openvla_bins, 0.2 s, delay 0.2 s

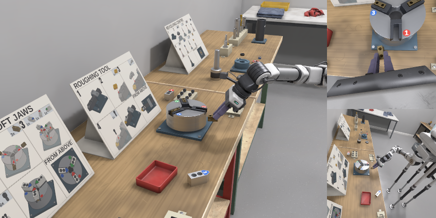R 203 23 1316, -59 67 45, 17 -45 88, 13. Base. Camera 688, -1 -90 -43

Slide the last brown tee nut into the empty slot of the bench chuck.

120 126 137 129 130 130 1 128 128 128
